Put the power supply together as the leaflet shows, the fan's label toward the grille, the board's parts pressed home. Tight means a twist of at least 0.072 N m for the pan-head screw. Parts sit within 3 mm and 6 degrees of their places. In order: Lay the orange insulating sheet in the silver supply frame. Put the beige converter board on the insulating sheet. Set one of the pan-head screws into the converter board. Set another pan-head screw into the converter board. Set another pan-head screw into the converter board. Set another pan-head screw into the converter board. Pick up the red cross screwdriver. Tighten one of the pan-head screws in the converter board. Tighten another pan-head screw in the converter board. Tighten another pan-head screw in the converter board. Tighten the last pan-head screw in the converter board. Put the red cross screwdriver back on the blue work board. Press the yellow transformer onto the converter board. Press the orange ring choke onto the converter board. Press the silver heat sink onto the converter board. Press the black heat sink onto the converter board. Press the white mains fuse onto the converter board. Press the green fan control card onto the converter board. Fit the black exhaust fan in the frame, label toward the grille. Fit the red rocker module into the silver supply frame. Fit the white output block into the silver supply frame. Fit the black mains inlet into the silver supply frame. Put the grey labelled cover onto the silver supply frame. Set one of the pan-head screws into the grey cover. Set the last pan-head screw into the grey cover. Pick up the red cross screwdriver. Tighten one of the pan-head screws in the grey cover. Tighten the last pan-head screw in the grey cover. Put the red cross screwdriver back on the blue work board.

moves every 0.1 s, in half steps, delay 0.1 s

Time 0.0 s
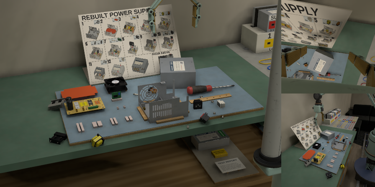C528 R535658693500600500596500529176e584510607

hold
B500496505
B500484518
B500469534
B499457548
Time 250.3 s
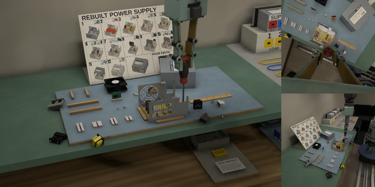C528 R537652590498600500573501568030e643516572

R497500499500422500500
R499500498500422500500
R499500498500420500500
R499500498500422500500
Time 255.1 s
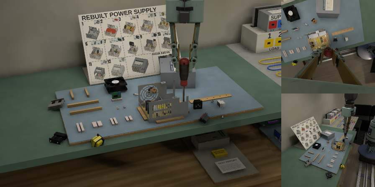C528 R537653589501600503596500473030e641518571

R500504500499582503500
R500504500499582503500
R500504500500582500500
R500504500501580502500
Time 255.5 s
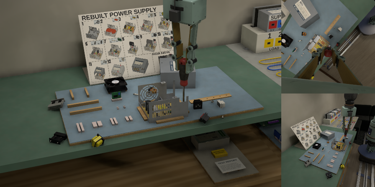C528 R537653589501600502563501422030e641518571

R500502500501576502500
R500496500500548500500
R498488501500512500500
R501488502500468500500
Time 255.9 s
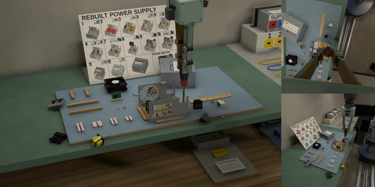C528 R537653589502600501533501406030e641518571

R501494502500436500500
R499500503500424500500
R498498501500422500500
R498498501500422500500
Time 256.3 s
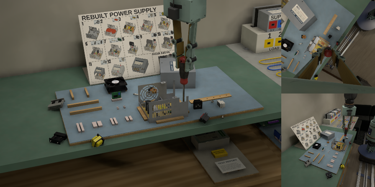C528 R537652590501600502577501436030e642517571

R501500502500422500500
R501500502500422500500
R500500500500422500500
R498500501500422500500
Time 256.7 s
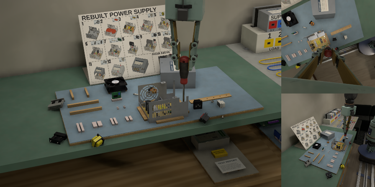C528 R537652590500600502600501491030e643516571

R498500501500422500500
R498498501500422500500
R498498501500420500500
R498500501500422500500
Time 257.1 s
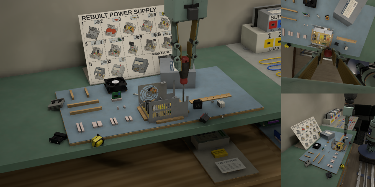C528 R537652590498600502587501550030e643516571

R500500500500422500500
R500500500500422500500
R500498500500420500500
R497500499498422501500
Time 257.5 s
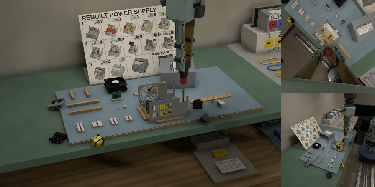C528 R537652590498600500543500590030e643516572

R499500498498422501500
R499500498500422500500
R499498498500420500500
R499500498500420500500
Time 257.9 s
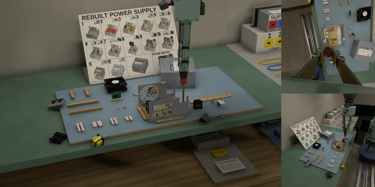C528 R536652590498600499484501599030e643516573

R499500498500422500500
R499500498500422500500
R499500498500422500500
R499500498500422500500
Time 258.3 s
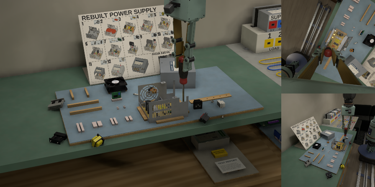C528 R536652590499600498431501572030e642517573

R501500497500422500500
R502500499501422502500
R502500499501420502500
R502498499500420500500
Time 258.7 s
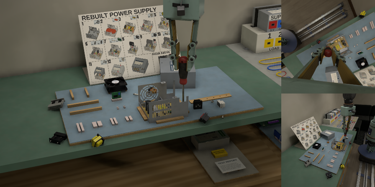C528 R536652589500600498402500519030e642517573

R500500500500418500500
R500504500500432500500
R502510499500464500500
R500514500
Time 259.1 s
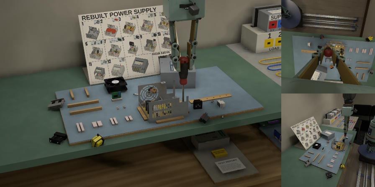C528 R536653589501600498404501473030e641518573

hold
R500504500
R500504500
hold
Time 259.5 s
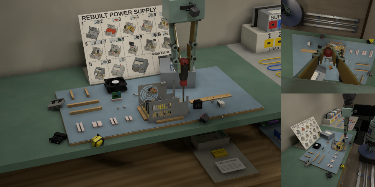C528 R537653589501600498404501472030e641519573

R498504501500512500500
R498504501500544500500
R500504500501572502500
R500504500501580502500
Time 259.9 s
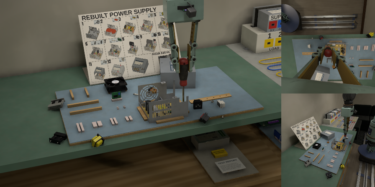C528 R536653589501600498400501502030e641519573

R498504501500580500500
R498504504500582500500
R499504503500582500500
R501504502501582502500
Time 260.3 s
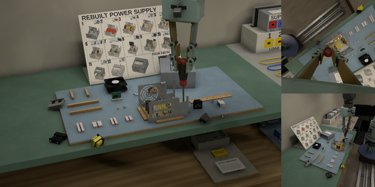C528 R536654589500600498419501558030e641518573

R499504503500582500500
R499504503500582500500
R499504503500582500500
R501504502500582500500
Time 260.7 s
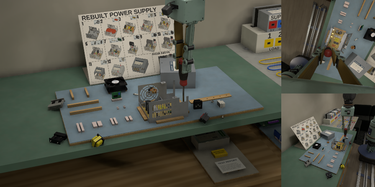C528 R536654590499600498468501595030e642517573

R500504500500580500500
R500504500500580500500
R500504500500580500500
R501504502501580502500
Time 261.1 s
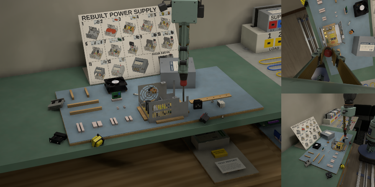C528 R536654590498600500527501596030e642517572

R503504501501580502500
R503504501501578502500
R500504500500578500500
R500504500500578500500
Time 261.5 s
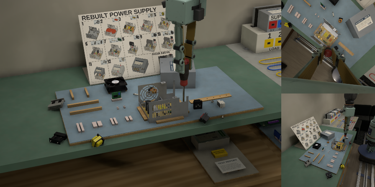C528 R537654590498600501576501565030e643517572

R500504500500580500500
R503504501499582503500
R501504502499582503500
R500504500498582501500
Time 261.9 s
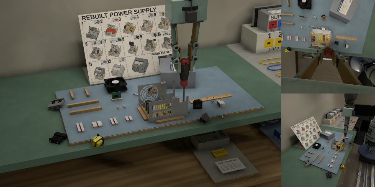C528 R537654590499600502600501510030e642517571

R500504500500582500500
R500504500501580502500
R500504500501580502500
R500504500498582501500
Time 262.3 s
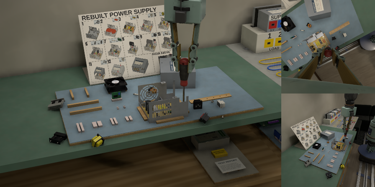C528 R537654590501600502587501451030e641518571

R500504500501582502500
R500504500501582502500
R500504500501582502500
R500502500500568500500
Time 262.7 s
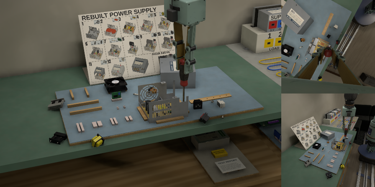C528 R537654589502600502543501410030e641518571

R500494500501538502500
R499488503500498500500
R499488503500458500500
R499496503500432500500
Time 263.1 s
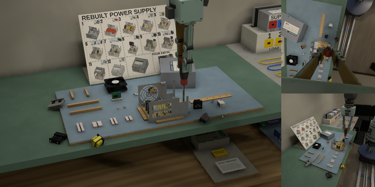C528 R537652590501600501542501409030e642517571

R501500502500422500500
R501498502500422500500
R498500501500422500500
R498500501500422500500
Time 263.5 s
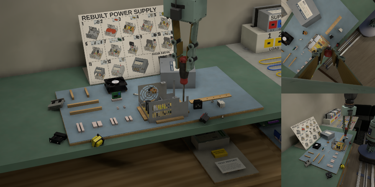C528 R537652590500600502586501449030e642517571

R499500503500422500500
R501498502500422500500
R500500500500422500500
R498500501500422500500
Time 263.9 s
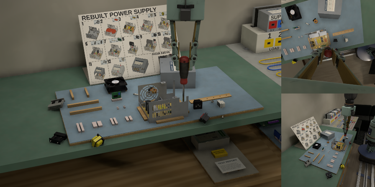C528 R537652590499600502600501507030e643516571

R498500501500422500500
R498498501500422500500
R498498501500420500500
R498500501500420500500
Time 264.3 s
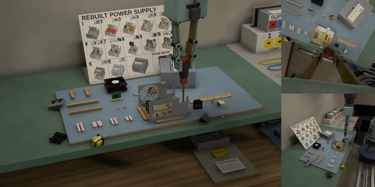C528 R537652590498600501578501563030e643516572

R499500498500422500500
R499500498500422500500
R499498498500422500500
R497500499500422500500
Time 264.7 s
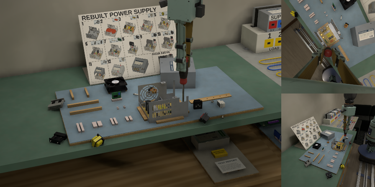C528 R536652590498600500529501596030e643516572

R499500498500420500500
R499500498500420500500
R499498498500422500500
R499500498500422500500
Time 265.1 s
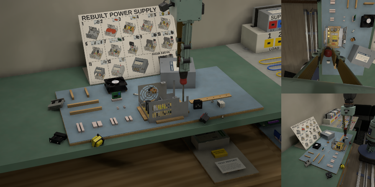C528 R536652590498600499469501595030e643517572

R499500498500422500500
R499500498500422500500
R502500499500422500500
R502500499500420500500
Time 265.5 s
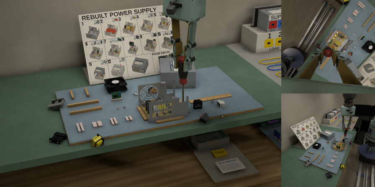C528 R536652589499600498420501560030e642517573

R502500499500422500500
R501500497500420500500
R501500497500420500500
R502498499500420500500
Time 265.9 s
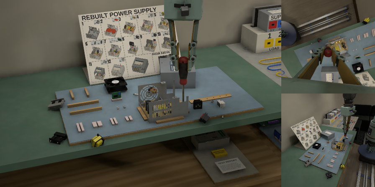C528 R536652589501600498400501503030e641518572

R500504500500440500500
R500514500500474500500
R500516500
R500506500500500500500
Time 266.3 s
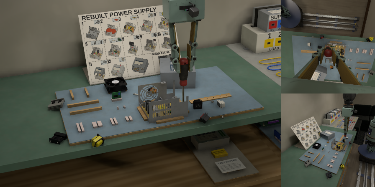C528 R536654589501600498403501476030e640519572

R500504500
hold
hold
R500504500500522500500
R498504501500556500500
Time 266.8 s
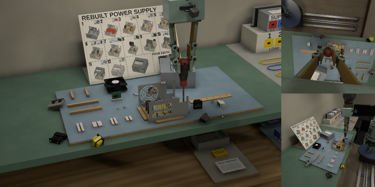C528 R536654589501600498402501478030e641519572

R498504501500578500500
R499504503498582501500
R499504503499580503500
R499504503500582500500
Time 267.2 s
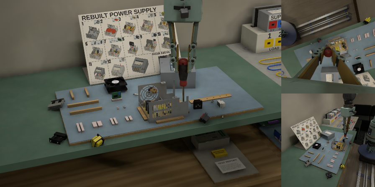C528 R536654589500600498406501533030e641518573

R498504501500582500500
R500504500500580500500
R501504502501580502500
R499504503500582500500
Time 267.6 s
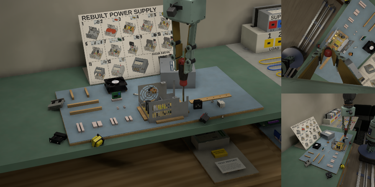C528 R536654590499600498441501581030e642517573

R499504503500580500500
R501504502500580500500
R500504500501582502500
R500504500500582500500
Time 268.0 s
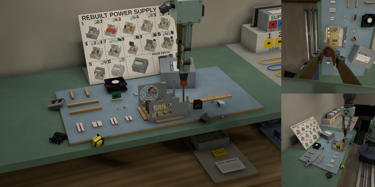C528 R536654590498600499498501600030e642517572

R500504500500580500500
R500504500501580502500
R502504499501580502500
R501504502500580500500
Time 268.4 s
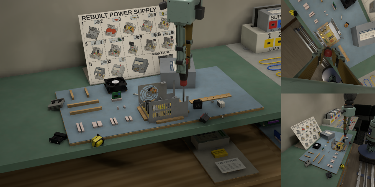C528 R537654590498600501556500583030e642517572

R501504502498580501500
R503504501499580503500
R502504499501580502500
R500504500500582500500
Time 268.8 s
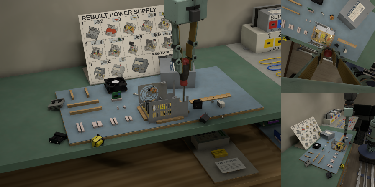C528 R537654590499600502593501537030e642517571

R498504501500582500500
R500504500499582503500
R502504499501580502500
R500504500501580502500
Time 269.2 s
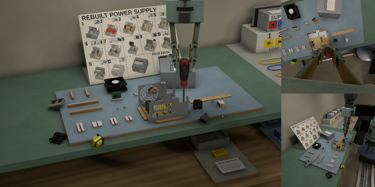C528 R537654590500600502597500477030e642518571

R500504500501580502500
R500504500500580500500
R500504500501582502500
R500504500501584502500
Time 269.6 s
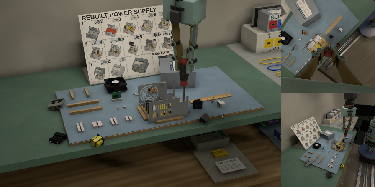C528 R537654589502600502567500426030e641518571

R500502500501578502500
R498496501500548500500
R499488503500512500500
R501488502501468502500
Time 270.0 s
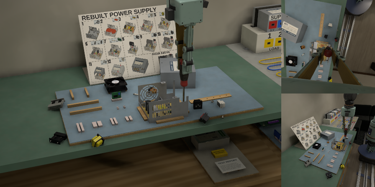C528 R537653589502600501529500404030e641518571

R501494502501434502500
R501500502500422500500
R499500503499420498500
R498498501500420500500
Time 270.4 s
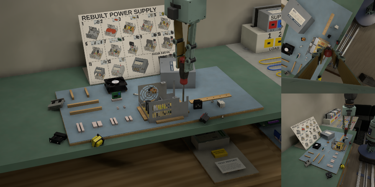C528 R537652590501600502570501429030e642517571

R498498501500422500500
R501500502500422500500
R499500503500420500500
R498500501500422500500
